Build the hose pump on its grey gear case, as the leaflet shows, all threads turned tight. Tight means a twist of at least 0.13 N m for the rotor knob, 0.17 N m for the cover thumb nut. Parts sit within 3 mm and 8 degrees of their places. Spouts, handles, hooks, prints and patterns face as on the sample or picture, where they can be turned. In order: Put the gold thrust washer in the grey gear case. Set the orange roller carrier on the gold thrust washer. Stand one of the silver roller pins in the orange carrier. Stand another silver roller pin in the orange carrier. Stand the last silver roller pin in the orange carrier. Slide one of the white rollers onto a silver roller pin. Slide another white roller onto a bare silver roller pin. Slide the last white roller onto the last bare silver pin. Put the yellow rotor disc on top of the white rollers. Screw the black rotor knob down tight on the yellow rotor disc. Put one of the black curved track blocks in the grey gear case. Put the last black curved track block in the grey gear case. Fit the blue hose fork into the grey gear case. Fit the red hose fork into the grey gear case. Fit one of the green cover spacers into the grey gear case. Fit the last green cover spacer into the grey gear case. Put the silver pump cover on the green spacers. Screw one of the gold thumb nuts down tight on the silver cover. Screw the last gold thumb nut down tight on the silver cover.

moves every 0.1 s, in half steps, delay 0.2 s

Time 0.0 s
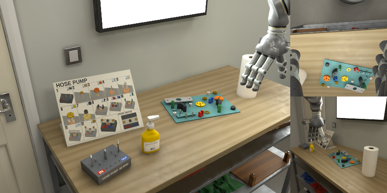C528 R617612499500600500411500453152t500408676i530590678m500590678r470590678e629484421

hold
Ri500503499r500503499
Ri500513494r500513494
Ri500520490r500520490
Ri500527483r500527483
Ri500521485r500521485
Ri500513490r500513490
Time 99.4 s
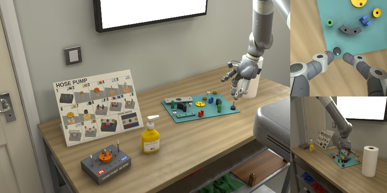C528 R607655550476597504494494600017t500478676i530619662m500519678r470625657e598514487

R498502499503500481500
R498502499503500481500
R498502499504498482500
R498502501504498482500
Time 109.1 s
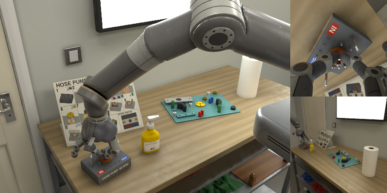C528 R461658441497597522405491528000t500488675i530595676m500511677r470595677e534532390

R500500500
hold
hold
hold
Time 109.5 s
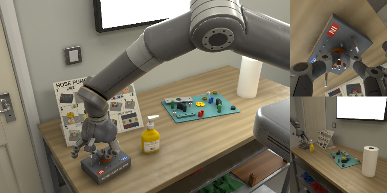C528 R461658441497597522405491528000t500488675i530595676m500511677r470595677e534533390

hold
hold
R502500501t500515493m500476488
Rt500506498m500490497
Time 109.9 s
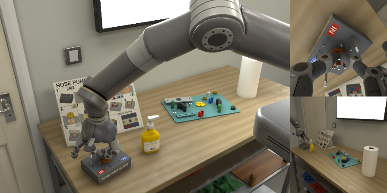C528 R461658441497597522405491528000t500488675i530595676m500511677r470595677e534533390

Rt500499500m500501500
R500500500t500498500m500502500
Rt500497499m500502499
R500496500t500496500m500503500
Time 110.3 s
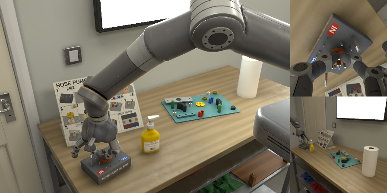C528 R461658441497597522405491528002t500487675i530595676m500513678r470595677e534532390

R500474500t500488500i500514493m500510500r500514493
R502448501500502500500t500489501i500517491r500517491
R508424508498506501500i500517490r500516490
R516410521496508501500i500516489r500512491
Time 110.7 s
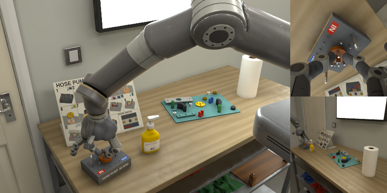C528 R461655441497597522405491528017t500479675i530602673m500520677r470603673e535531390

R527410538494510500500t500499500i500513490r500511491
R542422555494514500500i500509493m500500501r500511491
R554442570494514500500e527452530
R563460578494514500500i500504496
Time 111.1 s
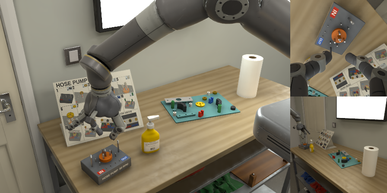C528 R466636447497598519407491535026t500474676i530621660m500524678r470619662e541519393

R566478582494516500500i500503497
R567490586494516500500i500503497
R567496587494514502500i500504496
R567498586494516502500
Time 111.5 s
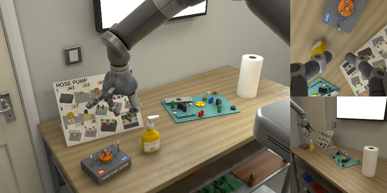C528 R480628464499599515412492546026t500474676i530622660m500524678r470624657e547509401

R569500585494516502500
R569500585494516502500i500503497e510490551
R567500586492518502500e508494552
R567498586492518502500e511496557
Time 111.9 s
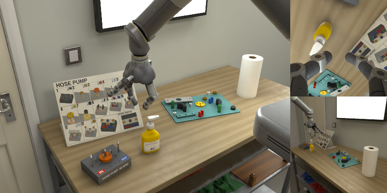C528 R495628483498599510418493556026t500474676i530622659m500524678r470624657e551504413

R569500587495518503500e514496560
R569500587495518503500e514498560
R569500585495518503500e513502563
R567500586493518504500e513504563
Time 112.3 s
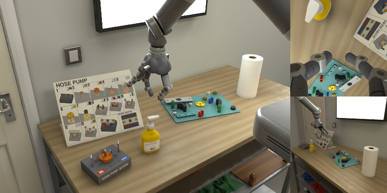C528 R511628501497600506426494568026t500474676i530621660m500524678r470624657e553503426

R569500585493518504500e515508564
R569498587495518505500e517510564
R569500585495518505500
R569500585495518505500
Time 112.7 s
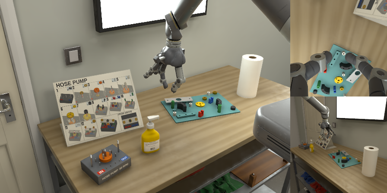C528 R526628520494600501437496577026t500474676i530621660m500524678r470624657e557504440

R569500585495518505500
R567500586495518505500
R569500585495518505500
R569500585495518505500e526530565
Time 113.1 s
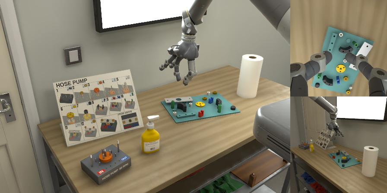C528 R542628538490599498448497585026t500474676i530621660m500524678r470624657e562507455

R569500585498516507500e528534565
R567500586498516507500e534536565
R569500585498518507500e539540568
R569504585498518507500
